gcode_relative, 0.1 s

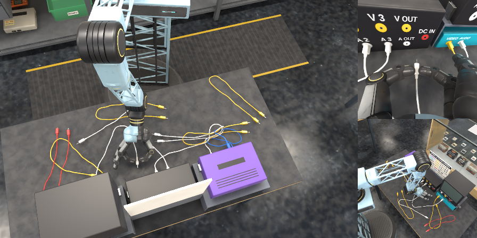R 718 25 48, 77 1 -63, 10 -99 11, 6, tips 0 -17 157, 30 94 177, 0 12 160, -30 95 176. Base. Camera 1095 138 1374, -41 5 -91, 0 100 6

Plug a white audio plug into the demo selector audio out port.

G91 G1 X9.0 Y7.2 Z-2.4 A0.3 B0.1 C2.3 S0.0
